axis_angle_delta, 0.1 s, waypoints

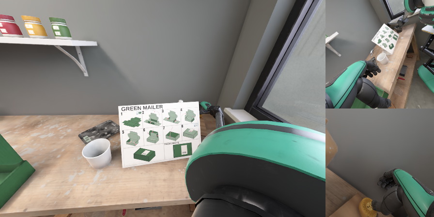R 371 -865 66, 44 -35 -83, 65 -51 56, 42, tips 15 18 124, 21 75 125, 4 76 125, -12 76 121, -27 77 110. L 478 298 332, -7 -14 -99, -10 99 -14, 76, tips 15 -1 125, 21 -92 126, 4 -92 125, -13 -93 122, -28 -94 108. Base. Head -48 28. Camera 85 -67 524, 57 -65 -50, -74 -67 4

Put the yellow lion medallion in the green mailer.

right position: 0.1 -0.3 -1.7; rotation: -0.60 -0.43 -0.68 0.7; gripper: 4.3; thumb: 0.0 -0.1 0.0; index: 0.0 0.0 0.0; middle: 0.0 -0.1 0.0; ring: 0.0 0.0 0.0
left position: 0.0 0.0 -0.1; gripper: 7.6; thumb: 0.0 0.0 0.0; index: 0.0 0.0 0.0; middle: 0.0 0.0 0.0; ring: 0.0 0.0 0.0; little: 0.0 0.1 0.0
base: 0.0 0.0 0.0
head: 0.3 0.1
